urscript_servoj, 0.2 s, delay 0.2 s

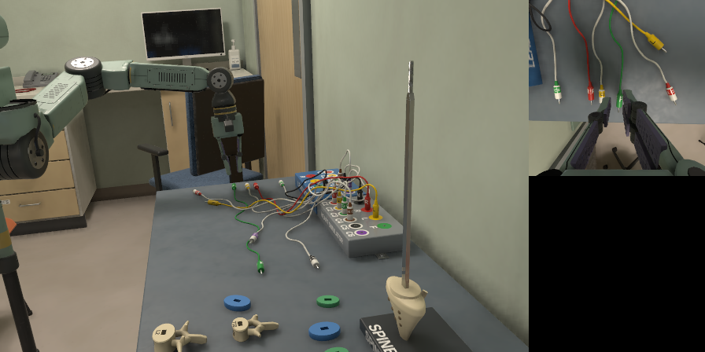R joints -77 110 97 91 66 79 80, 709 267 831, 6 -8 -100, -100 1 -6, 19. Torso joints 568. Base. Camera 608 -1082 1221, 13 94 -30, 99 -16 -6
servoj([-1.3436, 1.9179, 1.6891, 1.5808, 1.1585, 1.3863, 1.3948])
rq_move(215)
set_torso([0.568])
set_base([0.000, 0.000, 0.0000])

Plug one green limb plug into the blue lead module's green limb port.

servoj([-1.2949, 1.9046, 1.7023, 1.6263, 1.3088, 1.4438, 1.3472])
set_base([0.000, 0.000, 0.0001])
